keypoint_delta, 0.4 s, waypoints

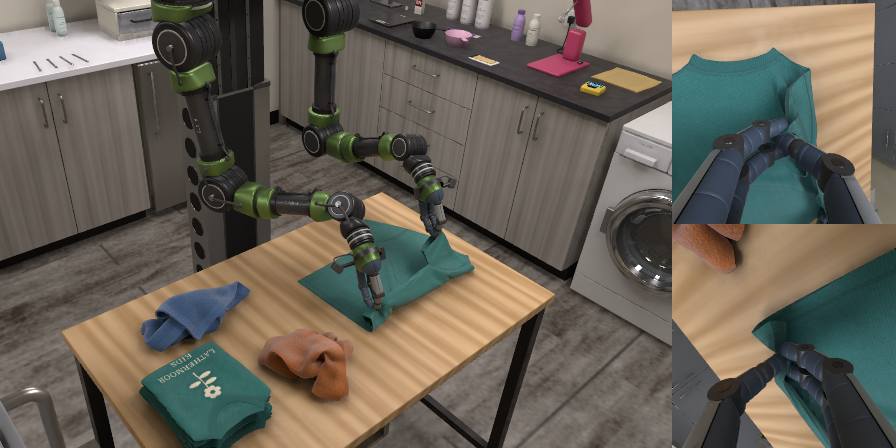R 143 981 1136, 25 93 -28, -32 35 88, 0, tips 0 -5 145, 12 4 147, -12 5 148. L 312 930 1371, 26 92 -29, 36 -37 -86, 0, tips 0 -2 143, 12 -5 147, -12 3 144. Base. Camera 1851, 3 56 83, 100 -5 0

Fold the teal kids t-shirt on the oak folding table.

R485516517514487482512495488t500531479i500473484m500472484 L468545536510490486511493485t500475481i500526484m500517489 B500500500
